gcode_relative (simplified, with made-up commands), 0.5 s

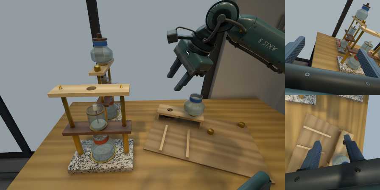R 432 -333 285, 44 15 -88, 90 -15 42, 48. L 399 275 269, 84 -54 -7, -52 -84 16, 110. Base. Head -28 29. Camera 110 -43 462, 78 -41 -48, -47 -88 0

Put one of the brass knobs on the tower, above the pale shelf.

T1 G91 G1 X-24.0 Y-108.7 Z-51.2 A-15.0 B3.1 C5.3 S48.2
